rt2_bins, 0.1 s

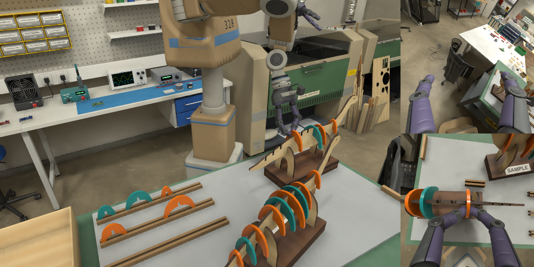R 371 -303 182, 30 -33 -89, -68 -73 4, 0, tips 0 -7 145, 0 9 146. L 425 294 437, 78 -35 -52, -12 -90 43, 126, tips 0 75 146, 0 -74 147. Base. Camera 381 -1117 619, -33 81 -49, 94 35 -6

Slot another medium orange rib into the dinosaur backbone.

0 128 128 126 128 128 128 255 128 128 128 128 128 128 128 128 128 128 128 128 0 128 128 128 128 128 128 128 128 128
